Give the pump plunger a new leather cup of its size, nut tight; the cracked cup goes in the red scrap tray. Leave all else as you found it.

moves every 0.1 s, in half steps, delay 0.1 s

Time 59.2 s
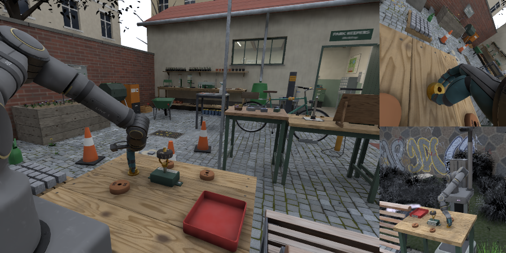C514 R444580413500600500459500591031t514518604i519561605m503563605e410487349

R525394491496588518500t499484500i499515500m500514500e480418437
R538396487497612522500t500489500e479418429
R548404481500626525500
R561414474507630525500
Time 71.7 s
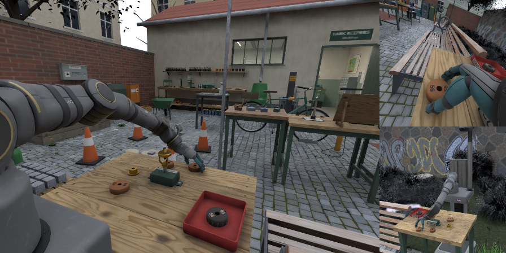C514 R505583424530590533572500431070t512498604i518580605m504581606e442512358

R502500499
hold
Rt500503500i500498500m500498500
Rt500509500i500492500m500492500
Rt500512500i500489500m500489500
Rt500512500i500489500m500488500
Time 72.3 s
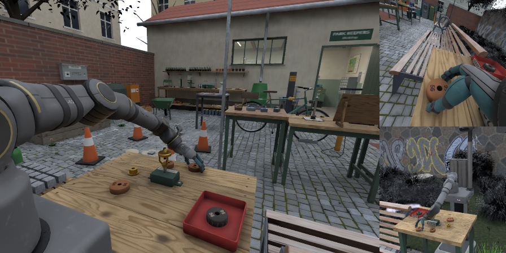C514 R505583424530590533573501431064t513501605i518578606m504578606e442512358

Rt500501500i500500499m500499500
Rt500505500i500498500m500500499
Rt501512499i500495500m500499499
Rt501515499i500491500m500496499
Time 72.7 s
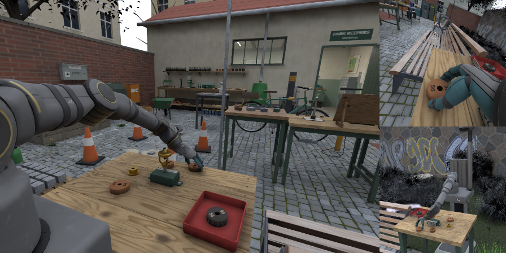C514 R505583424530590533573500431052t513507605i518572605m504572606e442512358

R500496500t501513499
R500488500t501515498i500488499m500492499
R499472498
R499444496500496500500t500514498e473454501
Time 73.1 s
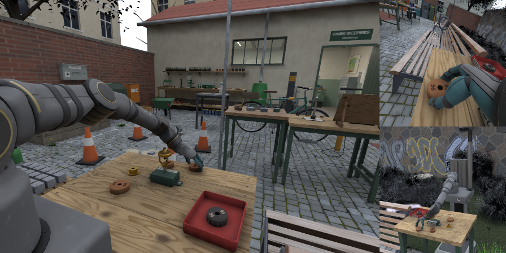C514 R505583424530590533573500431048t513510604i518570605m504571605e442512358

R493416492500490500500e447428495
R475390477500476500500e407394484
R454372459500462500500e377370463
R434364438500452500500e365352435
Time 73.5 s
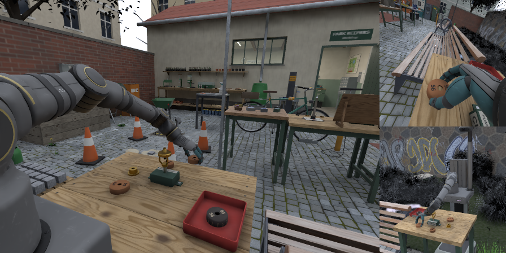C514 R504572423529590534576500435047t513510604i518569605m504570605e435502358

R422366423500446500500
R415374413500442500500
R411390410498442501500
R415442415498446501500
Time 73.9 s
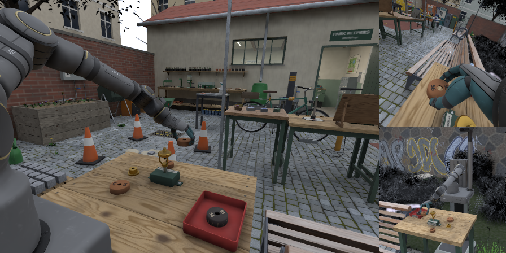C514 R492550414518589542591500459046t513510604i518569605m504570605e415478346

R425496425498454501500
R448542448498468501500
R471560472
R490556489
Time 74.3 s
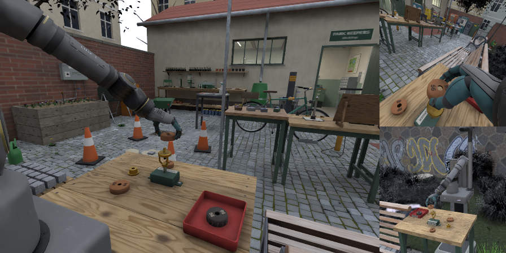C514 R479545402507589545599500485046t513510604i518569605m504570605e408464330

R499544496
R501528497
hold
hold
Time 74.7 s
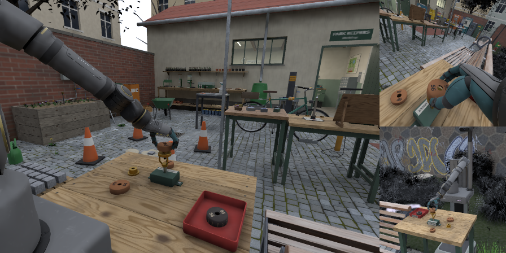C514 R477553400505589545599500488046t513510604i518569605m504570605e406467332

hold
hold
hold
R501504502
R499508503t502515498i499490499
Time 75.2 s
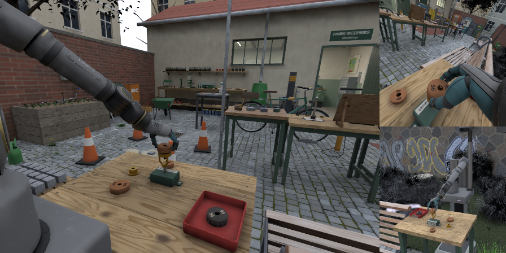C514 R477554400505589544599500488046t513510604i518569605m504570605e406468332

R499512503
R498514501
R500514500
R502516499
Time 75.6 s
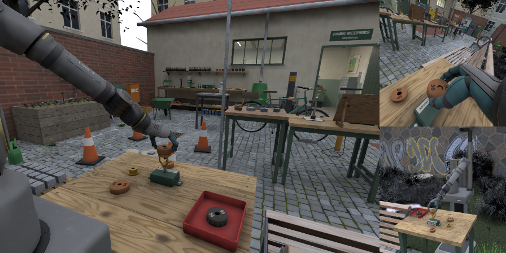C514 R477555401505589545599500488046t514510604i518569605m504570605e405469333

R502516499
R500518500
R500520500t499514498
R501514502
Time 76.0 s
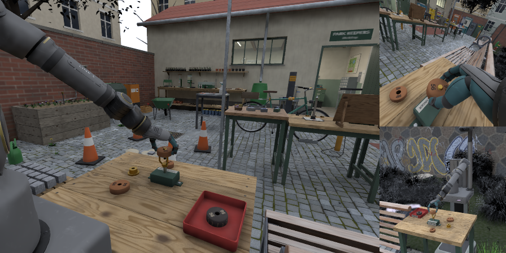C514 R477558401505589545599500488047t515510604i518570605m504570605e405470334

hold
hold
hold
Rt500510500i500493500m500496500
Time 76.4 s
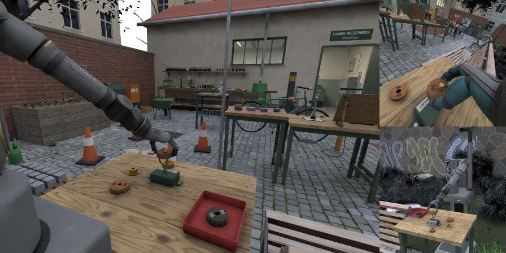C514 R477559401505589545599500488048t513509604i518570605m504570605e405471335

R500500500500498500500t500503500i500498500m500499500
Rt500499500i500501500m500501500
R500498500i500501500m500501500
R502490499501500502500t500498500i500502500m500502500
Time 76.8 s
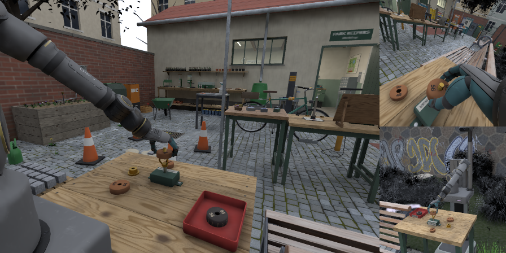C514 R477559401505589545599500488052t513507604i518572605m503572605e405471335

R502478499t500498500i500502500m500502500
R502454499t500493500i500506500m500507500
R496434501498494501500i500506500
R475432513489472500500m500504500e532442451
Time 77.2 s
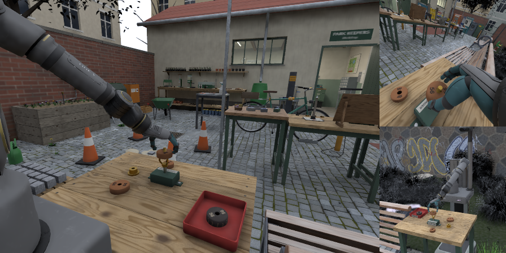C514 R477555401505589545599501488061t513503604i518576605m503577605e405469334

R449444524480444498500
R425482535471418495500
R409518542466398493500
R401544545464388487500
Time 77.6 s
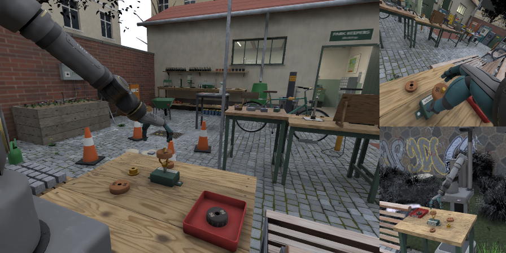C514 R468548404494594534598500518066t513500604i518579605m503579605e411460326

R401552545467388484500
R420546537475406483500
R441538525485432486500
R461530516490452491500
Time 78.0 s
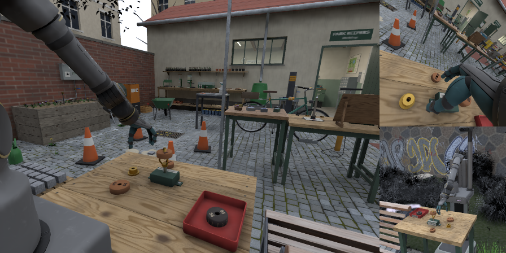C514 R454556410489599512573500568066t513500604i518579605m503579605e420459328

R470528511493462492500
R474526511493464492500
R474526511493466492500
R478526510493468492500
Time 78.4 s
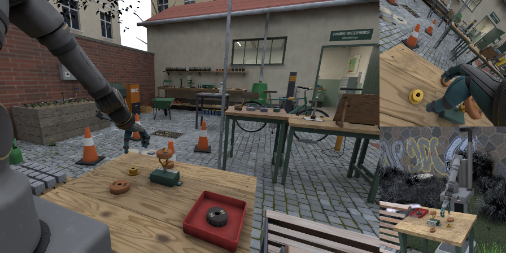C514 R448561411493600505556500583066t513500604i518579605m503579605e421460331

R482528508495472493500
R487530507496476495500e486522520
R491532505497480497500e486520522
R493534505499480496500e480520526
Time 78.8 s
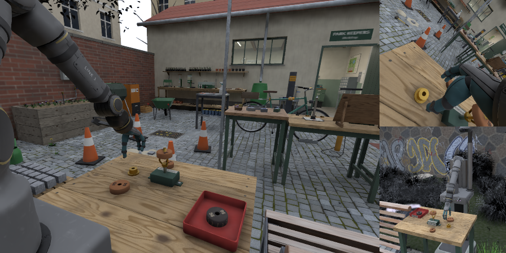C514 R445564413497600501544500590066t513500604i518579605m503579605e420463333

R493544505498480494500e472530529
R494544506500482494500e464538525
R496538506
R499524504
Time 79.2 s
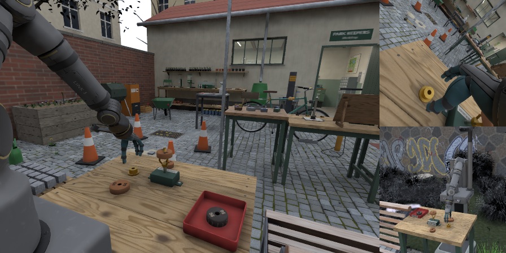C514 R444571413499600499536501593066t513500604i518579605m503579605e416467337

hold
R503504501
hold
hold
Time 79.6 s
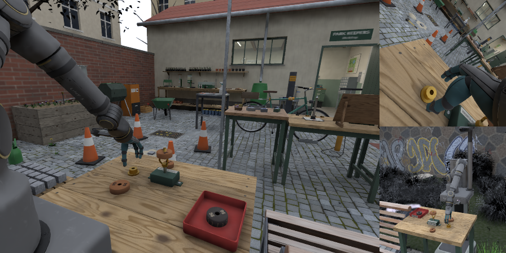C514 R444573413500600500534500594066t513500604i518579605m503579605e413470339

hold
R502512499t500505500i500496500m500496500
R504524501t500511500i500491500m500491500
R504540501t500511500i500488500m500488500e453552518
R505550502t500505500i500498500m500499500e446566521
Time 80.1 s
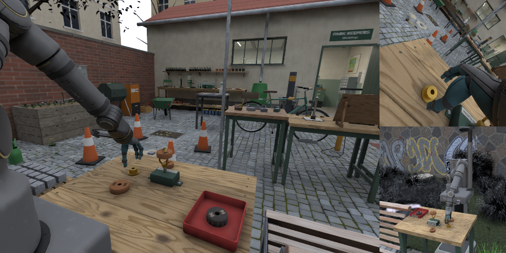C514 R444574413499600500535500594058t513504604i518575605m503575605e411472339

R503548503i500499500m500499500e447568519
R503538501t499500500i500499500m500499500
R503522501t500506500i500494500m500495500
Rt500502500i500498500m500498500
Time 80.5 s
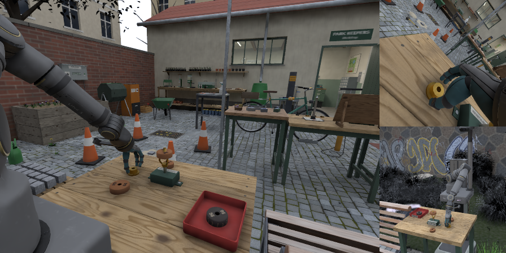C514 R444582413500600500534500594048t513509604i518570605m503571605e404482342

Rt500503500i500498500m500499500
Rt500499500m500499500
hold
hold
R502500499500498500500t500502500i500497500m500497500
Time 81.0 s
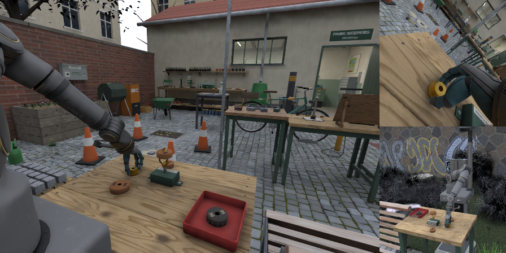C514 R445583414500600500534500594042t513512604i518566606m503567605e403483343

Rt500508500i500491500m500492500e489510498
Rt500506500i500494500m500493500
Rt500506499i500497499m500498499e484514497
Rt500501500i500497500m500498500
R500498500t500499500i500495500m500495500
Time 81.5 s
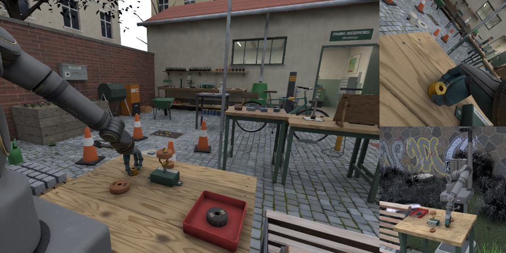C514 R445583414500600500534500594029t513518604i518560605m503560605e401485343

Ri500496500m500496500
Rt500501500i500499500m500499500
Rt500507499i499497499m500500499
R502498499t500509498i499495498m500499499
R502488499t500508499
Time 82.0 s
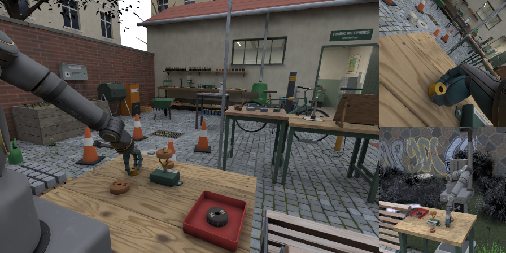C514 R444583414500600500534500594026t513518604i518557605m503558605e400485342

R504474499t501508499i500494499m500497500
R508446497500488500500t501510498i500493498m500497499
R513422495500470500500t501512497i500492498m500496499
R524406490500436500500t501513497i500491498e540442486
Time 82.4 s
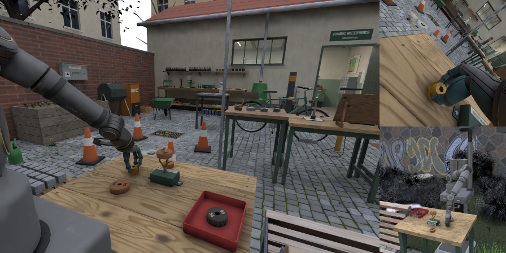C514 R445580414500600500533500595024t513520604i518556605m503557605e401483341

R539400484500404500500t501514497i500490498m500496499e564448501
R554402479503382501500t501516496i499489497m500495498e587460518
R565408475503368501500e602480532
R572412470503362501500t502518495i499488496m501493498e611498539
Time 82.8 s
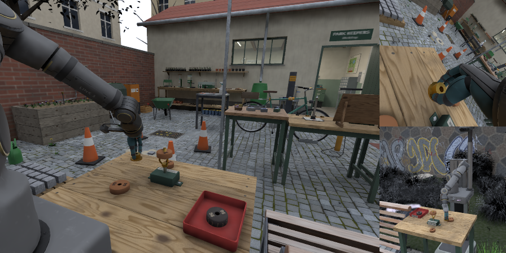C514 R449565412500600500490500600023t512520604i518556605m503557605e409475341

R575416467500360500500
R577418465500360500500e609536546
R577420465500360500500e607552545
R579422464500360500500e609560540
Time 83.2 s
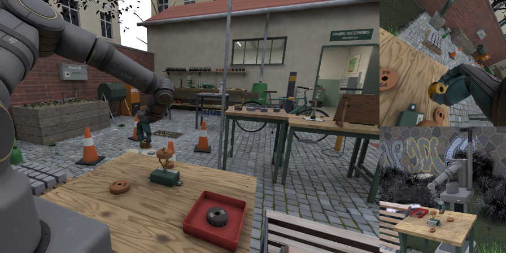C514 R460552408500600501425500566023t512520604i518555605m504557605e425476347

R579432464498364501500
R575468465498378501500
R565510469498400501500
R545538478498432501500
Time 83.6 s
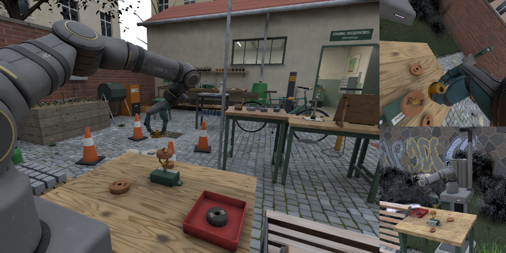C514 R472541403500600501400500498023t512520604i518555605m504557605e442485352

R526548489501460502500
R511542496
R504532499
R502520499500498500500
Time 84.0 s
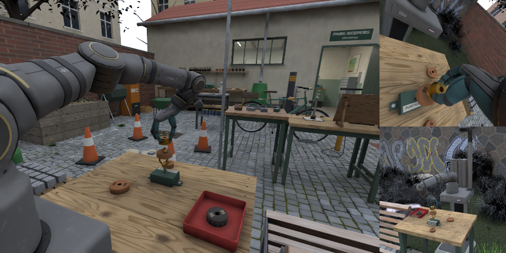C514 R477548400499600500405500468023t512520604i518555605m504557605e449493354

hold
hold
hold
R499498498
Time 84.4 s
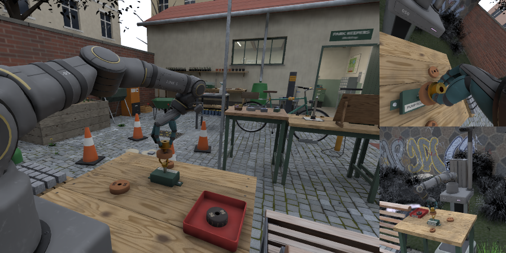C514 R478551400499600500405499468023t512520604i518555605m504557605e449495355

hold
hold
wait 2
R501502497
R501506496
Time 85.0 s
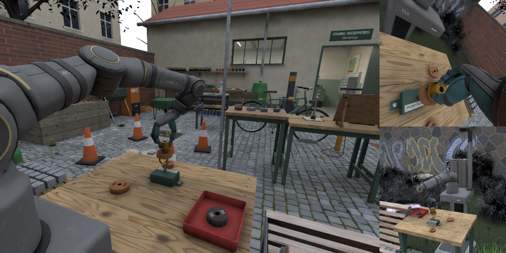C514 R477551400499600500405500468023t512520604i518555605m504557605e449494355

R499510496
R499512498
hold
Rt503518495
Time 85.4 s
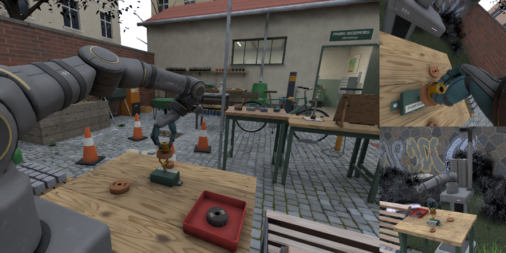C514 R477552400499600500405500468023t512520604i518555605m504557605e449495355

hold
hold
R500500500500516500500
R500500500500536500500e484490502
R500500500500574500500
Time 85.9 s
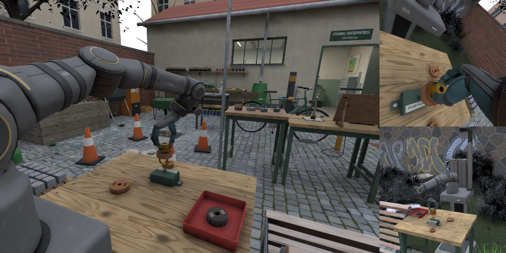C514 R477553400499600500405500469023t513520604i518555605m504557605e449495355

R501500502500608500500
R501500502498632501500
R501500502498644501500
R501500502499648503500
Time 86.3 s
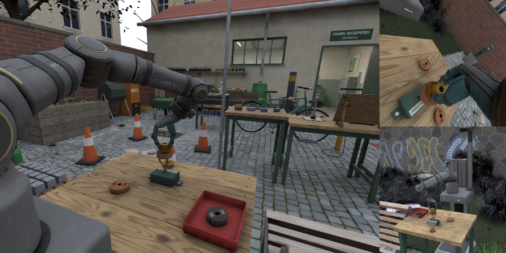C514 R477553400500600500401500517023t513520604i518555605m504556605e442488354

R501500502501650502500
R503500501501650502500
R503500501498650501500
R503502501498648501500
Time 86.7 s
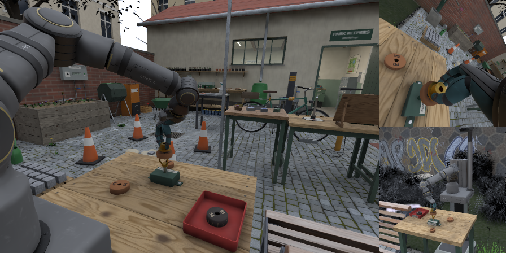C514 R477553401500600501444499583023t514520604i518555605m504556605e428478349

R502502499498648501500
R502502499500646500500
R504502499500642500500
R504500499500634500500e398564481
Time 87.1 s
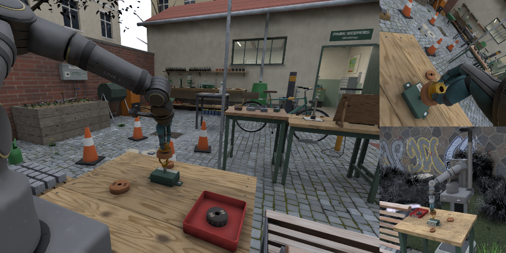C514 R477553401499600499522501598022t513521604i518555605m504557605e411475342

R502500499499628498500
R502500499499628498500m500492497
R502502499499636496500e450630520
R502502499497644497500e492594530
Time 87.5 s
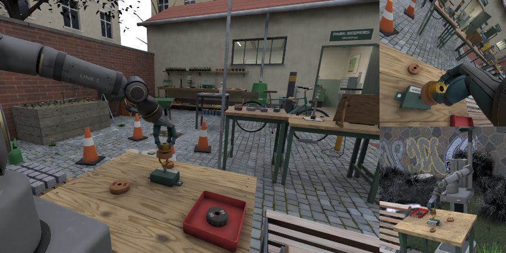C514 R477553401497600500581502559022t513521604i519556605m504557605e396487340

R501504497495650498500e534552543
R503504497495652498500e572512553
R502502495495652498500e604490561
R501502496495652498500e632482562
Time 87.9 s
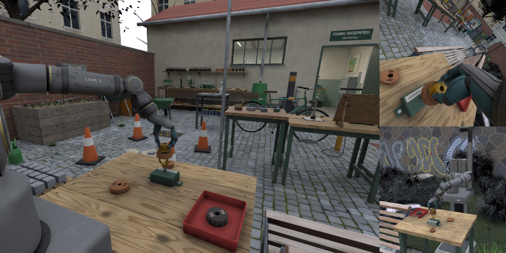C514 R477553401497600501599503485022t513522604i519556605m504558605e398498346

R501502496495652498500e654490558
R499500498496650499500
R499500498496650501500
R499500498496638501500e662536520
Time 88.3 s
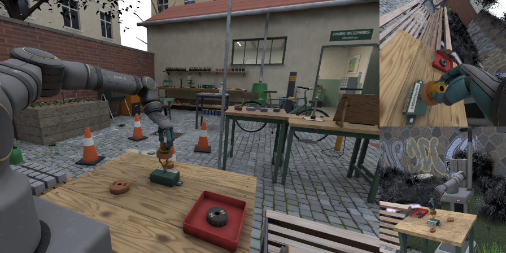C514 R478553401500600502556502417022t514522604i519556605m504557605e419496355

R499502496495612504500e646518504
R499502496497584503500t500515495e618498493
R497500497499562503500
R497498497501538502500
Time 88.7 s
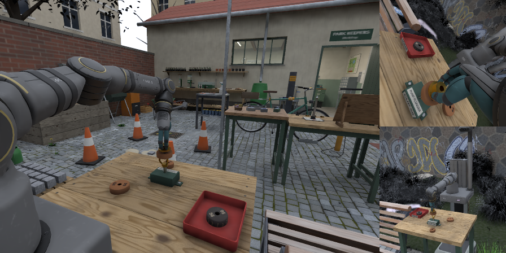C514 R478553401500600500494500400022t515521604i519556605m504557605e442500357

hold
hold
hold
hold
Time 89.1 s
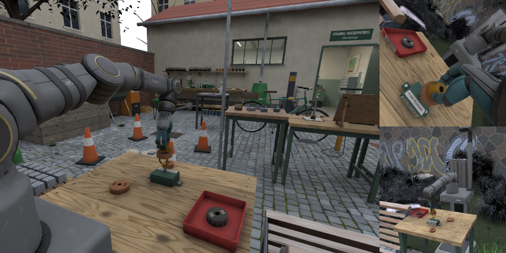C514 R478553400500600501477501403022t514520604i518555605m504556604e447499356

R500498500500500500500
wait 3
Rt499517496i499489497
R498500501499494503500t499508498i499495499m500497499
R498500501499488503500t501500500i500501500m500500501
R498500501497468503500t500499500m500501500
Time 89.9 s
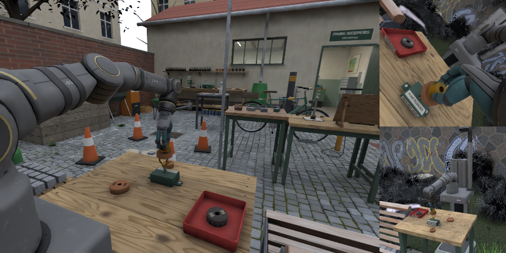C514 R478553400501600501477501403023t514520604i519556605m504557605e447499356

R498500501499446503500t500498500i500501500m500502500
R500500500498414501500t499498500i500501500e415470500
R502498499500386500500t499497500i500502500m500503500
R504498499500368500500t498491500i500510500m500509500e363444478
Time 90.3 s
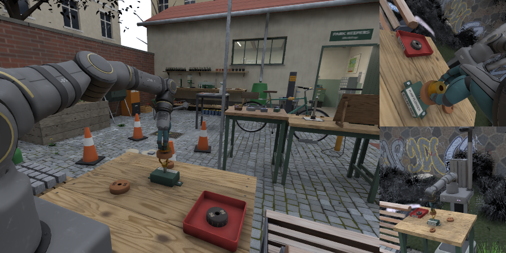C514 R477553401499600501501501400028t515518604i518558605m504559605e441497357

R506496498499360498500t499492500i499512499m500510500
R506496498499358498500t499495500i499512499m500510500
R506494498499356498500t499498500i499504500m500506500
R504496499499356498500i500499500m500501500e432410426
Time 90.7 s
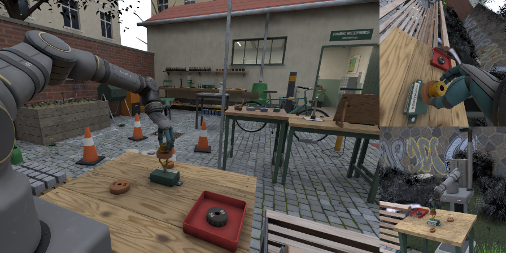C514 R477553401499600502566502425046t514510604i518570605m504568605e421487352

R501498497499356496500
R499500498499356496500i500498500
R497500499499356498500
R498502501499356498500e572404428
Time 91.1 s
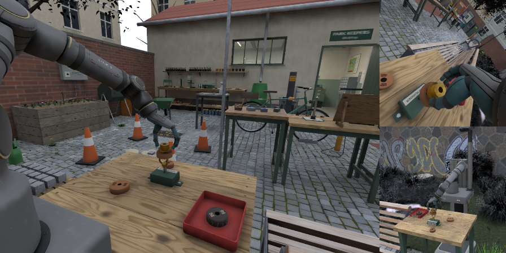C514 R478553401499600501600501493047t513509604i518570605m504569605e412473341

R498502501502362499500
R499498503504390499500
R499494503504420499500
R499492503504444499500
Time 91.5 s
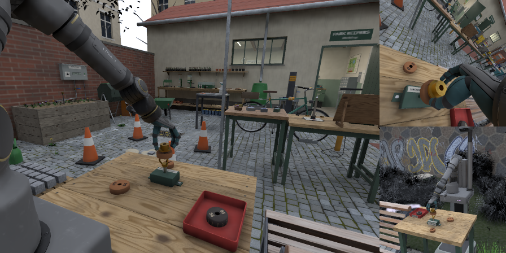C514 R477554401499600499578502562047t513509604i518569605m504569605e425459330

R499496503502456499500
R501496502502462499500
R502498499500464500500
R502498499500464500500
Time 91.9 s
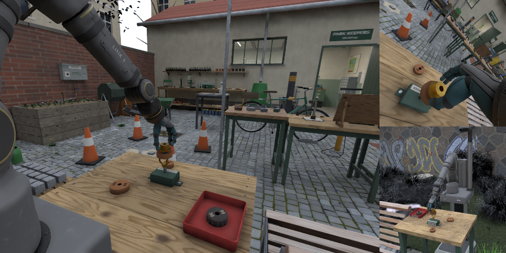C514 R477553401499600500558501582047t513509604i518569605m504569605e434456326

R502500499500456500500
R501498502502438499500
R501498504502420499500e514512521
R501496504504402501500e507524538
